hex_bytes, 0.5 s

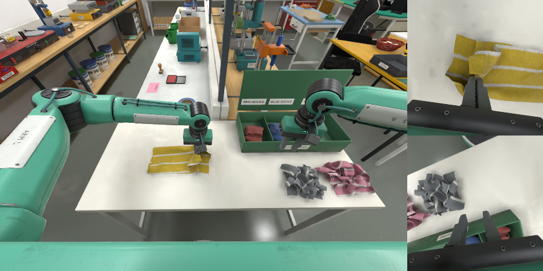R 295 435 327, 0 100 0, -99 0 17, 29. L -28 560 399, -5 100 1, -100 -5 -1, 2. Base. Head 0 49. Camera 630, 0 75 66, 100 0 0

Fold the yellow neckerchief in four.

800800800800800800BCC8046C092C5CB80B81BFFF800800800800800
